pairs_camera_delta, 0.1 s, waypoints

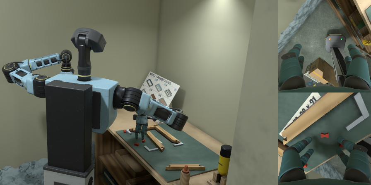R 13 254 1936, -5 95 31, -21 29 -93, 62, tips 18 -39 131, 19 39 131, -19 39 131, -19 -39 131. L -430 1 1905, -6 95 30, 96 13 -23, 112, tips 19 66 131, 19 -66 131, -19 -66 131, -19 66 131. Base. Camera 886, 6 -95 -30

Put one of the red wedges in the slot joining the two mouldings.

R: position x=-2 y=+8 z=+2 rotation rx=-0.2 ry=-0.4 rz=+0.1 grip=+1 thumb thumb_x=+0 thumb_y=+0 thumb_z=+0 index index_x=+0 index_y=+1 index_z=+0 middle middle_x=+0 middle_y=+1 middle_z=+0 ring ring_x=+0 ring_y=-1 ring_z=+0 | L: position x=+1 y=+0 z=+0 rotation rx=+0.1 ry=+0.0 rz=+0.0 | base forward=+0 left=+0 turn_left=+0.0
